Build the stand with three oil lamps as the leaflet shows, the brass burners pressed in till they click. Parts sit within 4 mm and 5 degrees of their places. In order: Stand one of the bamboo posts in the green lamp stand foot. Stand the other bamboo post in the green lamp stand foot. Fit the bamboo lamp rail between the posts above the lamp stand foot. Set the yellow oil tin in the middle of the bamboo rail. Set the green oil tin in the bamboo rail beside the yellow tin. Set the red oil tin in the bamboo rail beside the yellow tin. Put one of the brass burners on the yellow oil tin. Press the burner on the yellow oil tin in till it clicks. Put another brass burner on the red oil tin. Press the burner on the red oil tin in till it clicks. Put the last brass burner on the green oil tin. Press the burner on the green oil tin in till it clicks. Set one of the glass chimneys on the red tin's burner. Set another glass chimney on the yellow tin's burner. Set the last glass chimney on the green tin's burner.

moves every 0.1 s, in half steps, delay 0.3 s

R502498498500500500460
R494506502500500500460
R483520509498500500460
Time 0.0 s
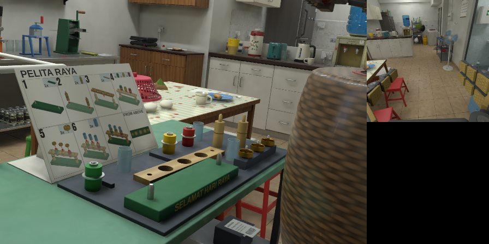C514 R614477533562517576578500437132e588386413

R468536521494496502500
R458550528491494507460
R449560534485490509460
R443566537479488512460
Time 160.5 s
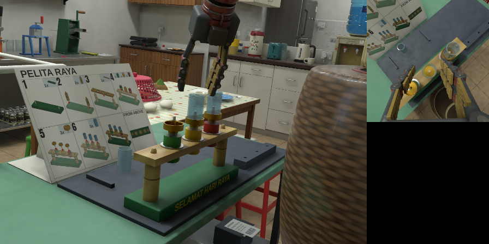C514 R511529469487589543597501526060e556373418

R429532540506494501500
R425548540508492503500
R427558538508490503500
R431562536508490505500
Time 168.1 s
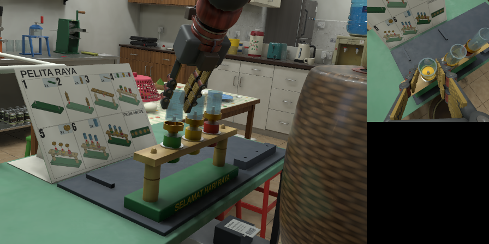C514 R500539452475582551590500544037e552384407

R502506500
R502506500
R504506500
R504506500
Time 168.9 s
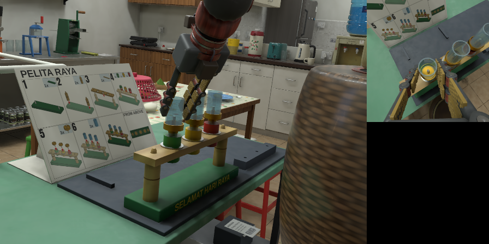C514 R500543452475582552590500544037e550387407

hold
hold
hold
hold
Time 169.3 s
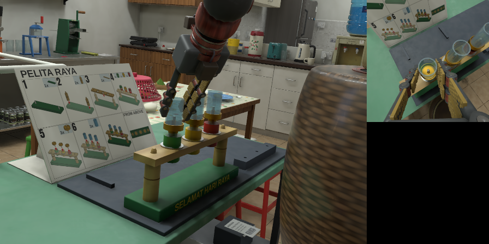C514 R500543452475582551590500544037e550387407

R504498502500500500521
hold
hold
hold
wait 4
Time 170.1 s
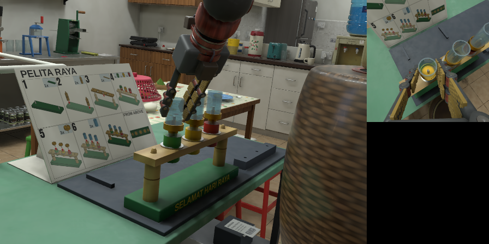C514 R500543452475582551590500544037e550387408

hold
hold
R502492500
R504482500
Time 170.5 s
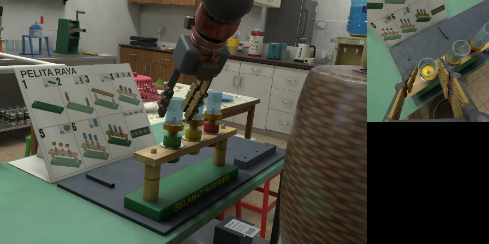C514 R500543452475582551590500544056e550387408

R504468500
R506448499
R508430501
R516416503
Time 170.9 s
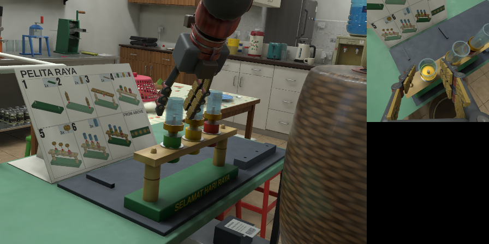C514 R500541452475582551590500544058e552384407

R526412504
R541422507
R553440508
R561458511
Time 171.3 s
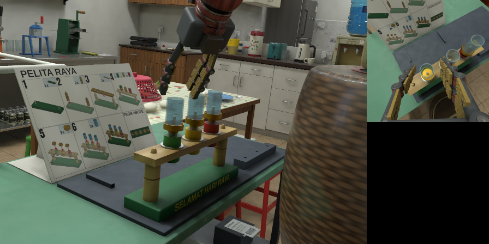C514 R502526452474582551590500544058e563371404

R561472509
R551484508
R537488505
R520492504
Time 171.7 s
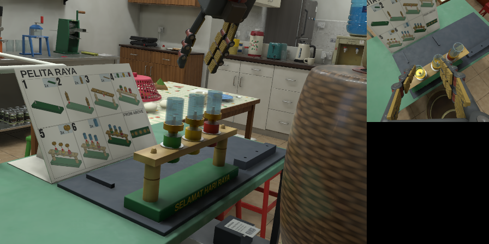C514 R512515453474582551590501544058e575365402

R512494503
hold
hold
hold
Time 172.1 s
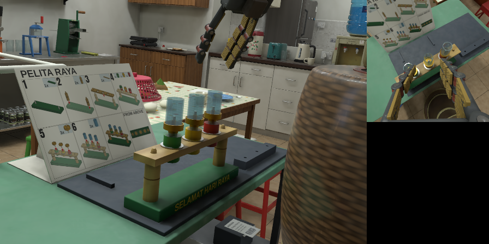C514 R520512454475582551590500544058e583363400

hold
hold
hold
hold
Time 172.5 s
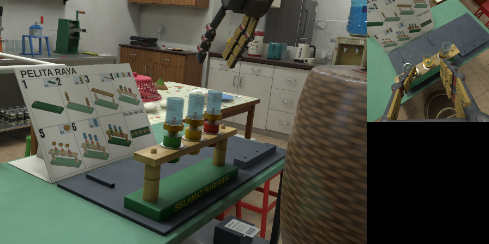C514 R520512454475582551590500544058e583363400

hold
hold
hold
hold
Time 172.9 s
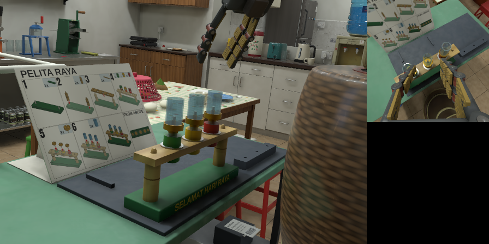C514 R520512454475582551590500544058e583363400

hold
hold
hold
hold
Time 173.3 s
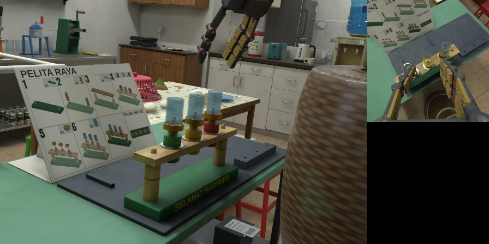C514 R520512454475582551590500544058e583363400

done
